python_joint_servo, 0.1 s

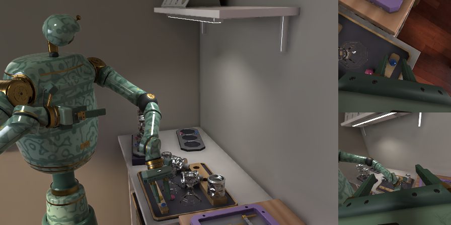R joints 9 55 16 124 -76 67 -66, 393 -239 459, 39 92 -8, 92 -38 12, 110. L joints 66 8 -96 69 65 -58 -123, 531 -34 59, 38 -26 -89, -56 -83 1, 36. Torso joints 449. Base. Camera 1095 -1107 784, -42 86 -30, 90 43 -3
right.servo_j([0.151, 0.961, 0.285, 2.169, -1.319, 1.177, -1.153])
right.gripper.move(0.110)
left.servo_j([1.154, 0.144, -1.668, 1.208, 1.137, -1.018, -2.154])
left.gripper.move(0.036)
torso.move(0.449)
base.move(0.000, 0.000, 0.000)

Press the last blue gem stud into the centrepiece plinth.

left.servo_j([1.143, 0.143, -1.672, 1.198, 1.125, -1.004, -2.158])
